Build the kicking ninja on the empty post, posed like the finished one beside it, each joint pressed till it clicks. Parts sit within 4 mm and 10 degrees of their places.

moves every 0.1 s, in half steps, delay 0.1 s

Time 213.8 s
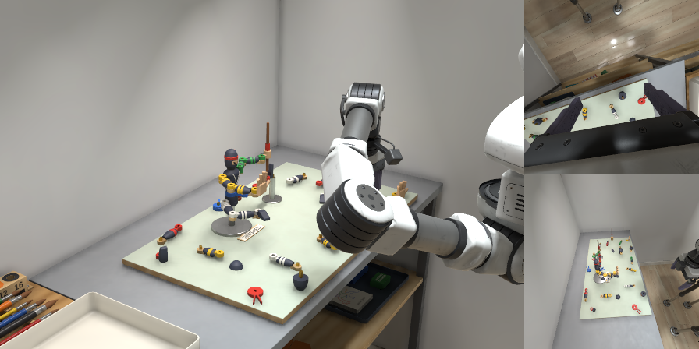C523 R549657578500600501435500424110e534618490

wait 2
R500502500e498496499
Re497490498
Re497486498
Re497484498
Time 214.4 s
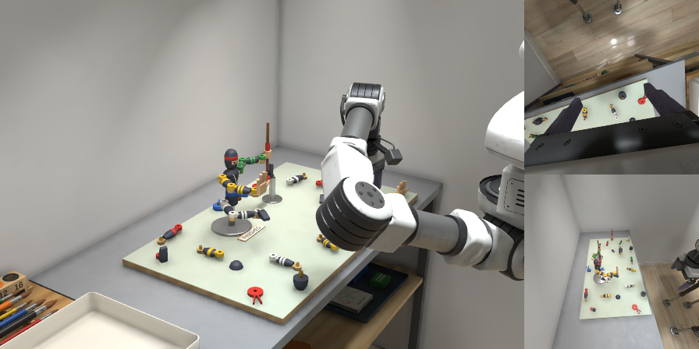C523 R549657578500600501435500424110e533616490

Re495480496
Re495478496
Re495478496
Re495478496
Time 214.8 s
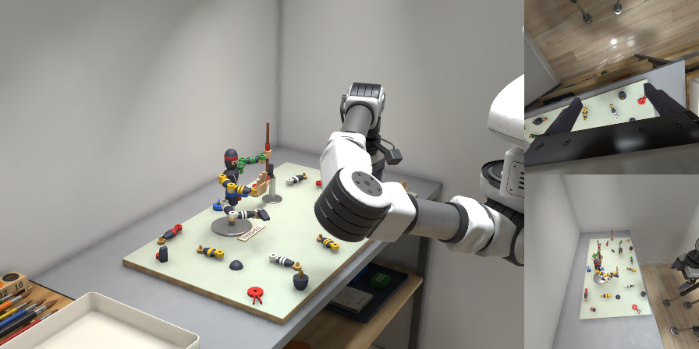C523 R549657577500600500436500424110e532612489

Re497480498
R500500500e497482498
R500498500e496486499
Re498490499
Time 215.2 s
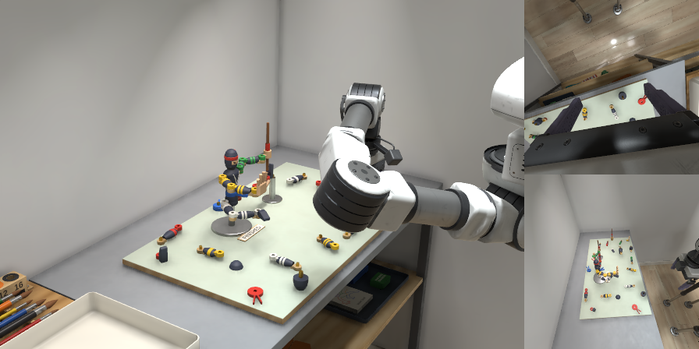C523 R549657578500600500435500424110e531608489

hold
hold
R500498500
hold
hold
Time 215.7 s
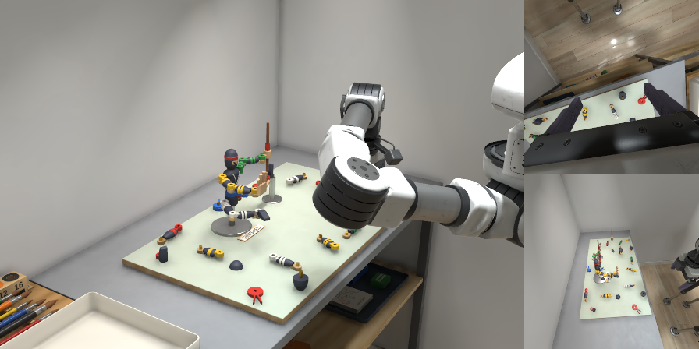C523 R549657578500600501435500424110e532608489

hold
B502497500
B506492500
B512486500
B517480500
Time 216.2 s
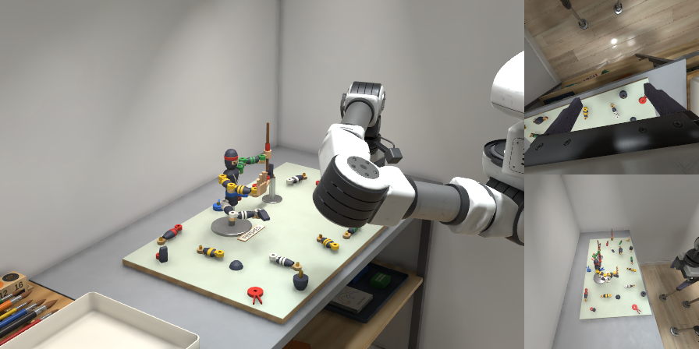C523 R549657581500600501435500424110e532608493

B521475501
B524470501
B528466501
B531463500
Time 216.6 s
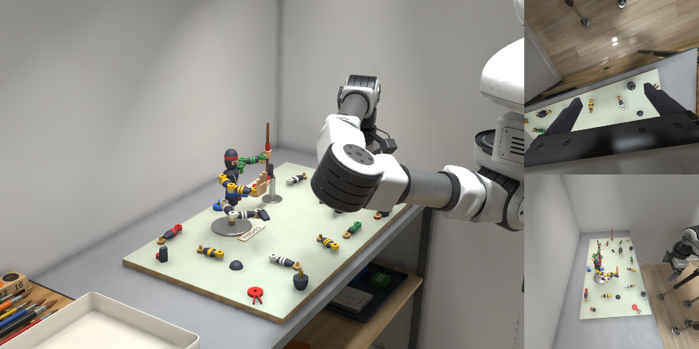C523 R549657597500600501436500423110e532608508

B533460500
B534458501
B534458501
B534458501
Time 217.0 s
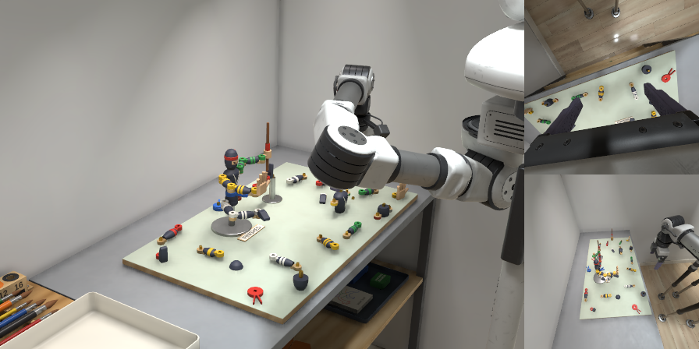C523 R549657620500600501436500423110e532608531

B534459500
B532461500
B530464500
B527467501
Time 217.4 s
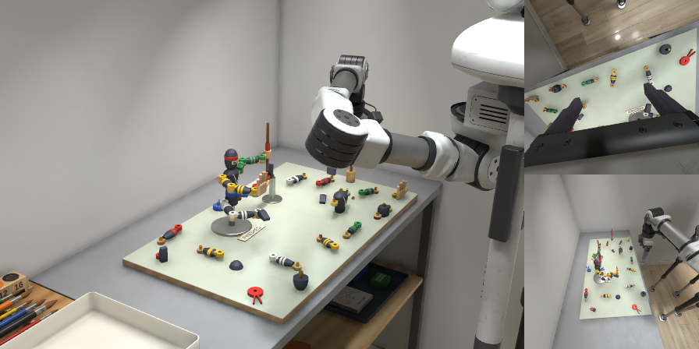C523 R549657642500600500436500423110e532608553

B523472501
B519477501
B515482500
B510487500
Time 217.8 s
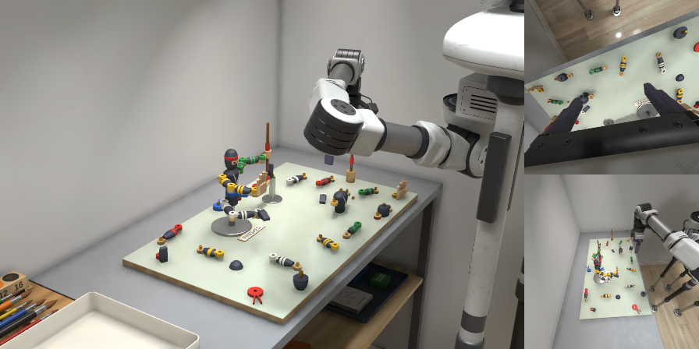C523 R549657655500600500436500423110e532608566

B505494500
hold
hold
hold
